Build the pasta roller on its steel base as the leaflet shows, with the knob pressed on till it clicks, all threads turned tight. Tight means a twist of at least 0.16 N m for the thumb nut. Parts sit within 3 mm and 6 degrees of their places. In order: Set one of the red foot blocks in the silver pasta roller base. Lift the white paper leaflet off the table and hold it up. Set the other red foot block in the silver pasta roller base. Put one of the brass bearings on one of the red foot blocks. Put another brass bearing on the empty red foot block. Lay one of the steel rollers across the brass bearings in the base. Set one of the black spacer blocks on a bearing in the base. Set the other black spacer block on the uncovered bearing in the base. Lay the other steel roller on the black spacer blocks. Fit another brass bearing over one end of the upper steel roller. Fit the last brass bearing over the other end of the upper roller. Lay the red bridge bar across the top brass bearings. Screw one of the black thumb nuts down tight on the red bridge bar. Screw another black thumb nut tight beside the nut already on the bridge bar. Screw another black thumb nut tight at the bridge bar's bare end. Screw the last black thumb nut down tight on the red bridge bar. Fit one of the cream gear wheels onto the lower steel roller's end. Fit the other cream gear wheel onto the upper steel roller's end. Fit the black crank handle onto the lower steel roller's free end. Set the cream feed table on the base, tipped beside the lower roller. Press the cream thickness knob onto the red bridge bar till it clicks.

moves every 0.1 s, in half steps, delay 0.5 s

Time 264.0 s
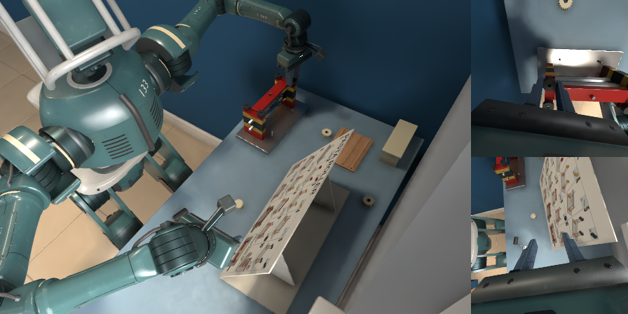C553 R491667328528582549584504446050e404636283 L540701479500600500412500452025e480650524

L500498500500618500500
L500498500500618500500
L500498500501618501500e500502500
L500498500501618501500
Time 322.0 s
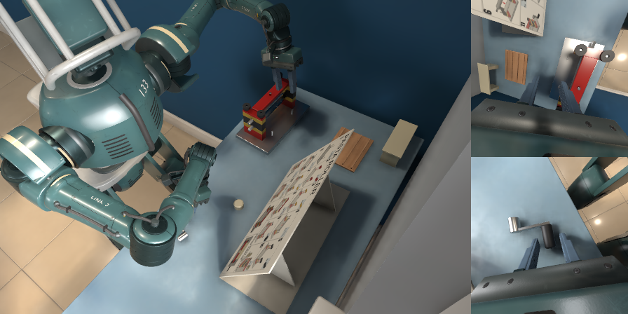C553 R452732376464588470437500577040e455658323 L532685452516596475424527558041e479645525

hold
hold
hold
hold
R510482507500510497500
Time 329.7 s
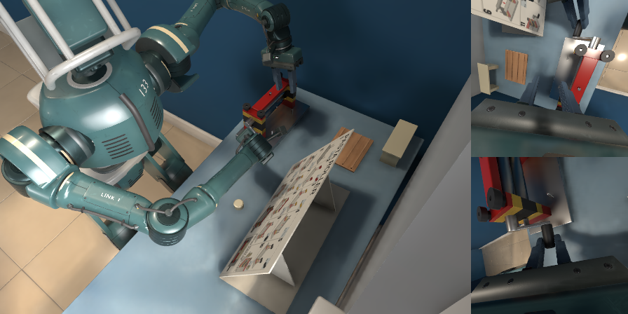C553 R504722428495577564568549446021e458669336 L532685452516596475424527558041e479645525

R481512518
R481508512
R481504512
R485502511499500499492
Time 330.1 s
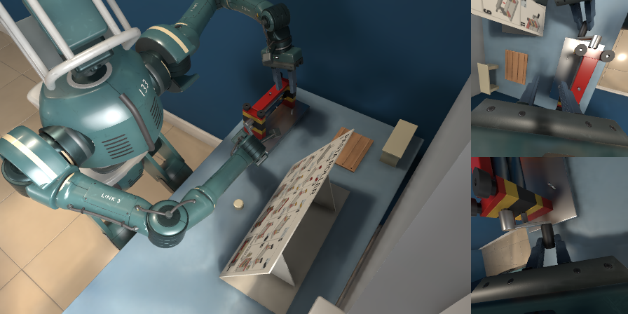C553 R501725431495577564568550445021e458671337 L532685452516596475424527558041e479645525

R488500511
R490498508
R495500503
hold
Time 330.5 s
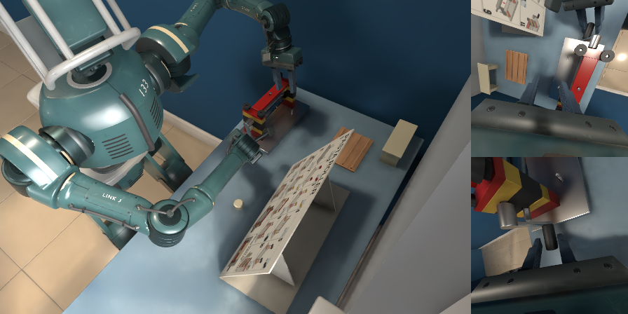C553 R496728435495577564568549446031e457672338 L532685452516596475424527558041e479645525

R501500499
R505500497
R507500495
R504500496
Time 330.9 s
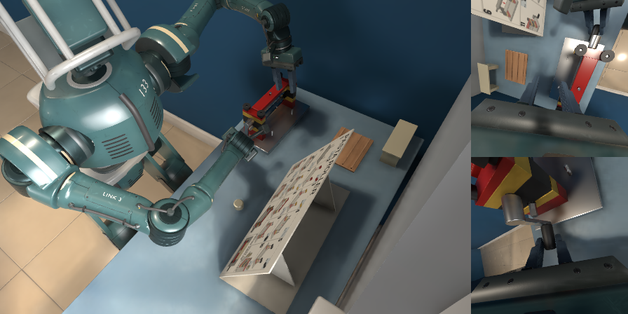C553 R494727436496577564569549446023e458671338 L532685452516596475424527558041e479645525

hold
hold
hold
R501500501500500500509
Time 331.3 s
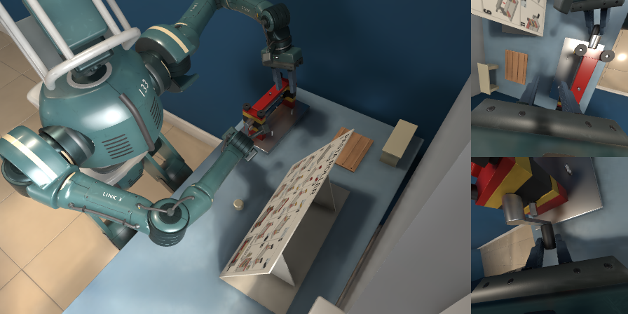C553 R495728436495577564569549446023e458672338 L532685452516596475424527558041e479645525

R501498499 L503502500501502499496
R501482484 L519508493501508496500
R500464467 L539518484501516490500
R489452450501498501500 L561530474502528480500
R477450436 L573538469501538472500
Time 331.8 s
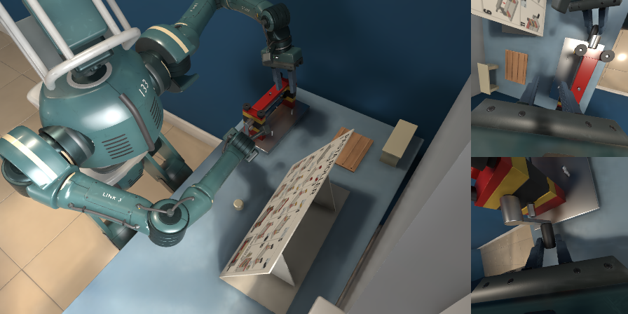C553 R495728435495577564569549446023e458672338 L532685452516596475424527558041e479645525

R464456430 L579542466503546467500
R457464431 L580542467505550464500
R462474444 L578540468508548461500
R471482460 L573538469509548460500
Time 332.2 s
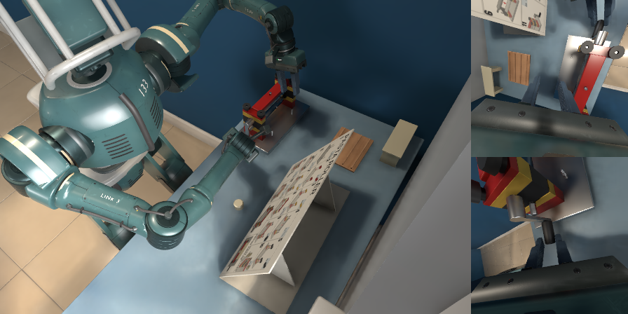C553 R495722431495577564569549446025e456668331 L538687450519595475431531565037e484645523

R485490481 L572536471511548458500
L572536471513546458500
L575536471515544457500
L576536469518542457500
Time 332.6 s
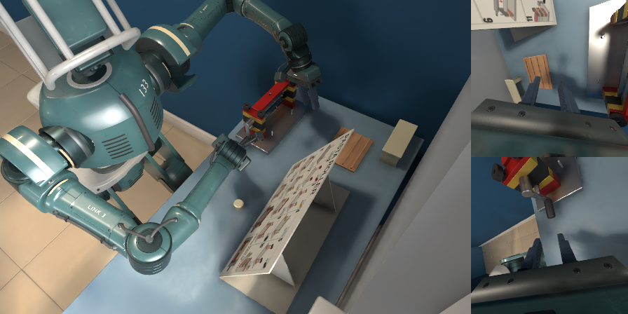C553 R487713416495577564569549447032e450663315 L556697443532589469467541585037e492646518

L578538468519540455500
L579540466520538456500
L580542467519534461500e544524454
L575540468517528467500e545518449
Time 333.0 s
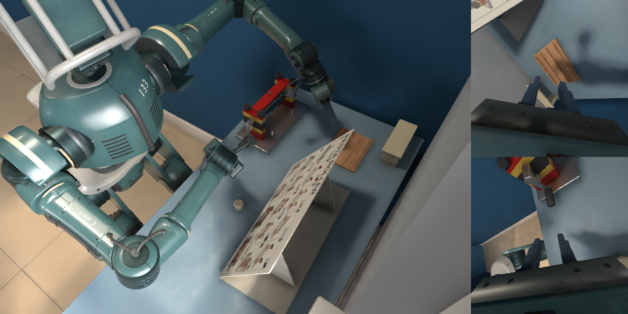C553 R484711412495577564569549447032e448662313 L571705436546581463511536592037e500648513

L558534474512516478500e534520456
L540524479505506488500e526516465
L519514490e512510481
Le501506496
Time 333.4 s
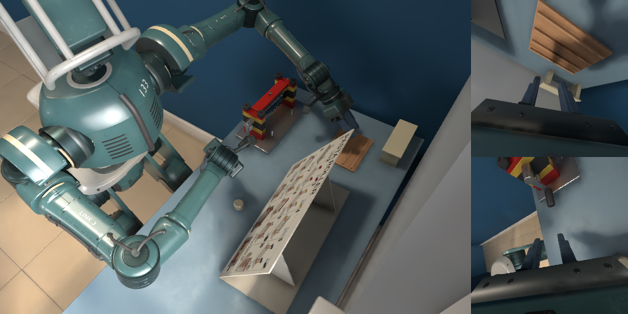C553 R484711412495577564569549447032e448662313 L591715428560568458549511586037e510653504

hold
hold
L517510493
L532520488501500499500
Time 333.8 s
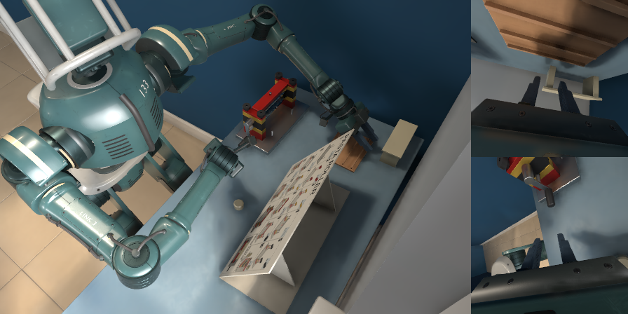C553 R484711412495577564569549447032e448662313 L600721424563564456557500583037e516657496

L536528481
L534530480501500501500
L527528482
L521520486
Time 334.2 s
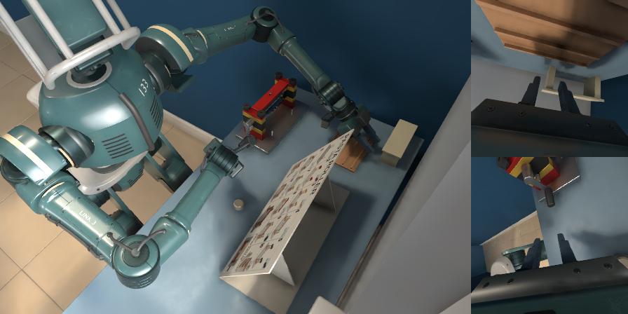C553 R484711412495577564569549447032e448662313 L601721424563564457556500583037e516657495

L511512494
hold
hold
L500500500500500500471
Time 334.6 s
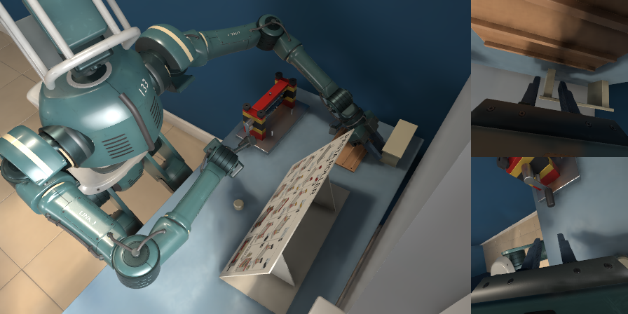C553 R484711412495577564569549447032e448662313 L608727420563564457556500583037e521661486

hold
hold
hold
hold
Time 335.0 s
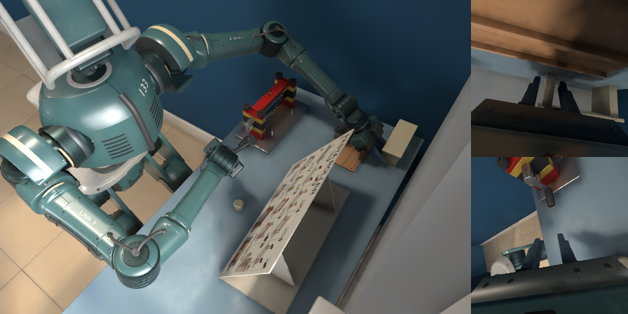C553 R484711412495577564569549447032e448662313 L610729418563564457556500583037e522662484

hold
hold
hold
L496476504499494507500
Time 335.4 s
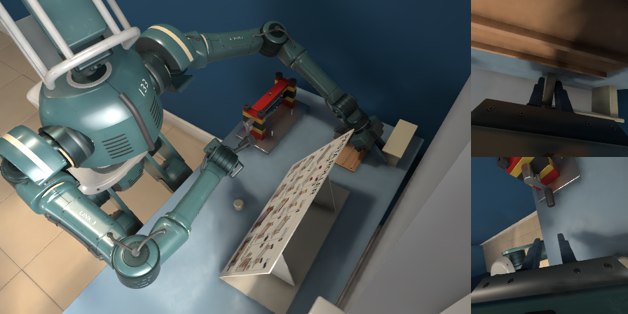C553 R484711412495577564569549447032e448662313 L610729418563564457556500583016e522662484

L489452509495486517500
L481442515489472530500
L474448520487462542500
L473454521488456546500
L471460523491454546500e501474501
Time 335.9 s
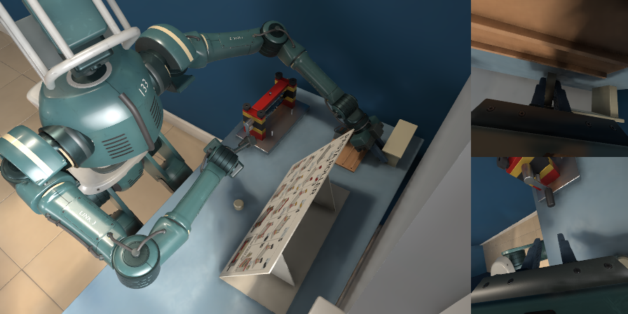C553 R484711412494577564569550447032e448662313 L610728419562566458555502584016e522661484

L469466523492452544500e507474495
L466472526495448541500
L463478529499446540500
L462482528501446538500
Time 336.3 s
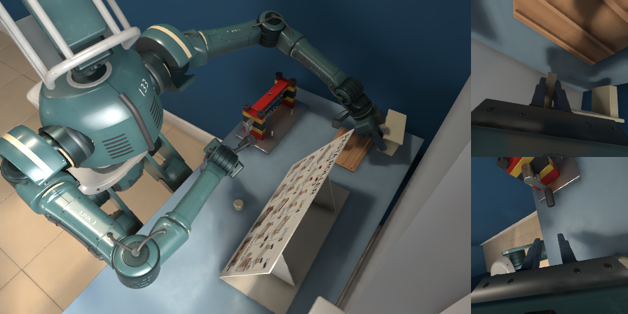C553 R484711412494577564569550447032e448662313 L604715423549581468522524594016e521655488

L462486528503444535500
L460490529506442535500
L460492529509442532500
L462494530513442530500
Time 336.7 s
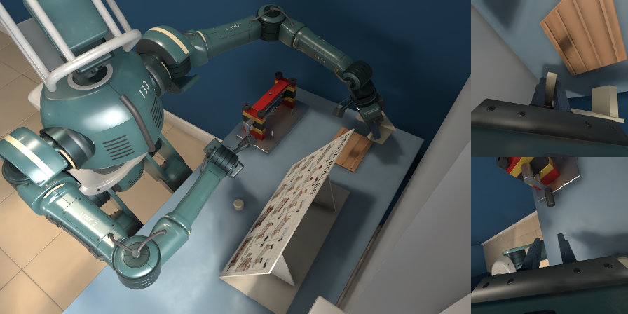C553 R484711412494576564569550447032e448663313 L597710428534592479482528594016e521650488

L462496530516442527500
L460498529518442525500
L459498530522442523500
L459498530524442521500
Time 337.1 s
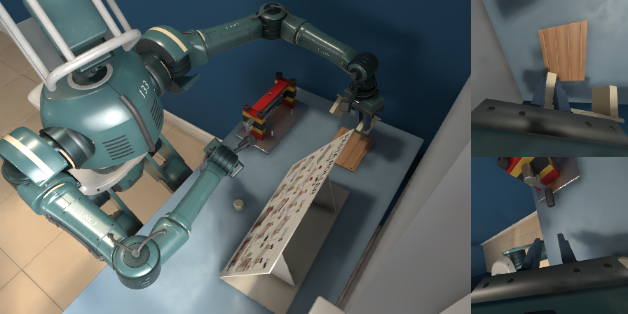C553 R484711412495577564569549447032e448663313 L587708435512599495433512574016e522648486

L460498529526442518500
L459500530529442518500e505492483
L459500530532444515500e506496487
L459498530535446512500e504504487
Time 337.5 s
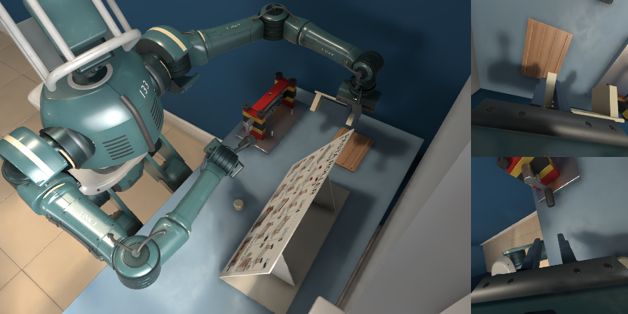C553 R484711412495577564569549447032e448663313 L578707442491599510408488537016e524648483

L458502532539448511500e502508491
L458502532540448509500e505504491
L455504532544450508500e504494493
Re501498501 L454508534546452506500e504486490
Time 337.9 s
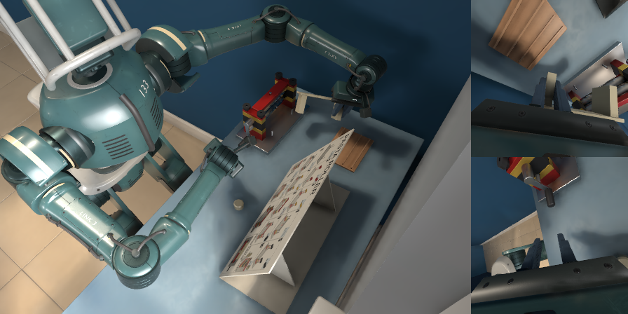C553 R484711412495577564569549447032e448662313 L569707449472593524404473490016e525647480

L454516534548454503500e504498490
L454522534547458502500e504510496
L459530530537470501500e503510500
L469532523523482502500
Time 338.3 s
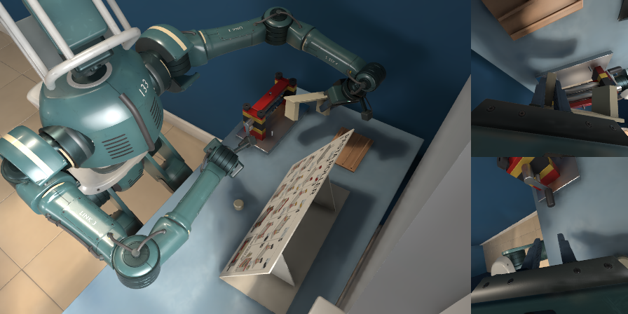C553 R484711412495577564569549447032e448662313 L560708455456582536416476451016e525647479

L484520512511492502500
hold
hold
hold
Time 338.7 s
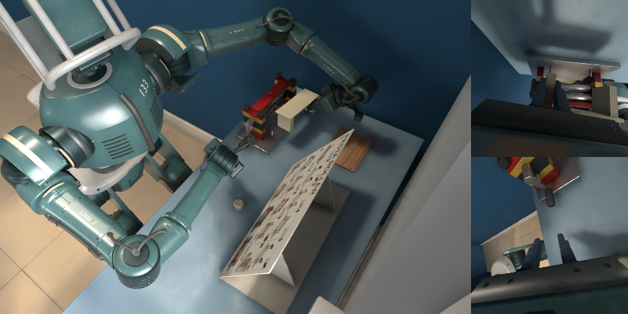C553 R484711412495577564569549447032e448662313 L551713462442568545436496424016e526648478

L489502506
L477506514
L470508519
L471508517499498501500
L481510512
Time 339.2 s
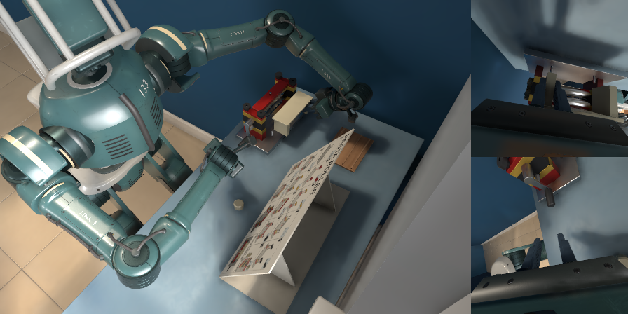C553 R484711412495577564569549447032e448662313 L549716464440565547438499421016e526649477

L489514506
L496514502
L499512501
L500512500
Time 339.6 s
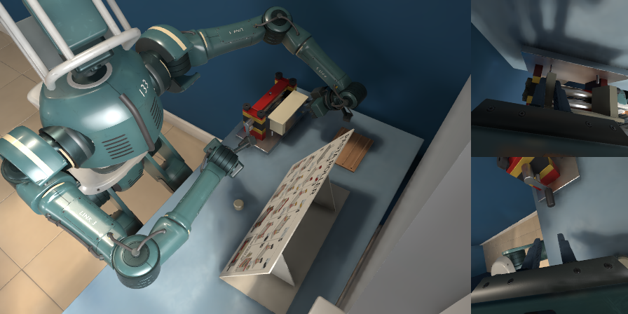C553 R484711412495577564569549447032e448662313 L544717467440565546438499421016e523649484

L500512500
L501508499
L501502499499500499500
hold
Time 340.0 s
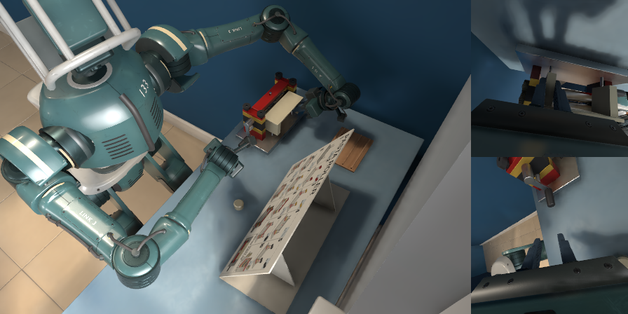C553 R484711412495577564569549447032e448662313 L542720468439565546439499421016e523650484

hold
L501502499
L501508499
L501512499
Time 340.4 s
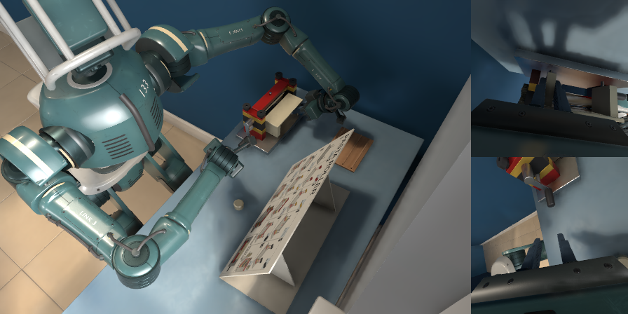C553 R484711412495577564569549447032e448662313 L541722468439565546439499421016e523651484

L501512499
L501510499
L501510499
hold
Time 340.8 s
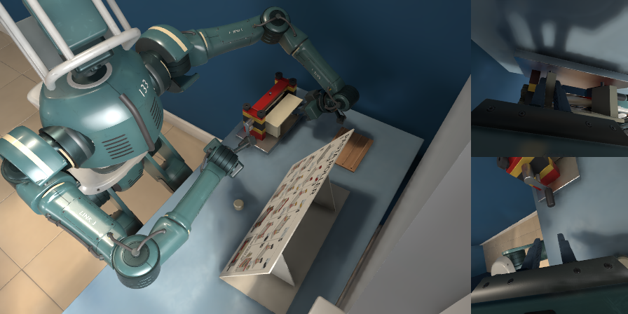C553 R484711412495577564569549447032e448662313 L541723468440565546439499421016e523651484

hold
hold
L501504499500500500511
hold
